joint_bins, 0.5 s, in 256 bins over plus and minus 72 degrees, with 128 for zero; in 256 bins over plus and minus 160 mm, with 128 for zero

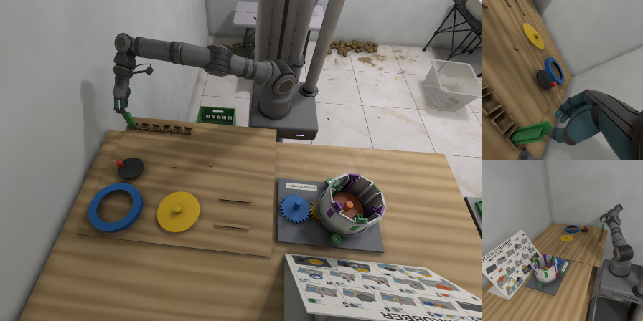R joints 62 58 -55 49 91 83 -107, 235 -570 966, 12 -27 -96, 99 -2 13, 19, tips 13 23 105, 20 56 106, 5 56 106. Torso joints 479. Base. Camera 830 -87 1621, -53 -4 -85, -8 100 0

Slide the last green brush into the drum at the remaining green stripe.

128 128 128 128 128 128 128 62 128 128 128 128 128 128 128 128 128 128 128 128 128
